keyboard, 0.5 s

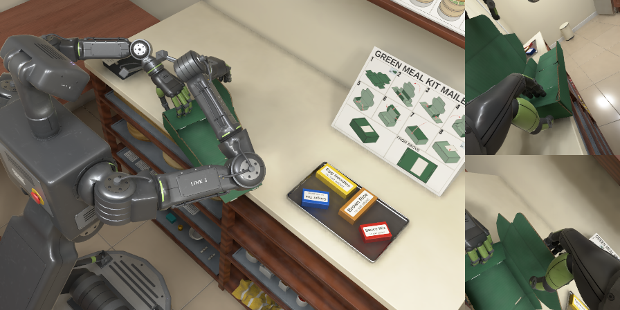R -18 982 1102, 8 98 16, 47 -18 86, 60, tips 15 9 124, 21 84 125, 4 84 125, -12 85 122, -27 83 111. L -142 1172 1185, 18 97 -17, -75 24 62, 46, tips 15 -20 124, 21 -77 125, 4 -85 125, -13 -91 122, -27 -79 109. Base. Camera 2084, 3 76 65, 100 -5 0

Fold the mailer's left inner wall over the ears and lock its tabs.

R> x1 L> d3 f1 w2 k2 e7 l3 x11 thumb 0 -3 0 index 0 4 0 middle 0 3 0 ring 0 1 0 little 0 4 0
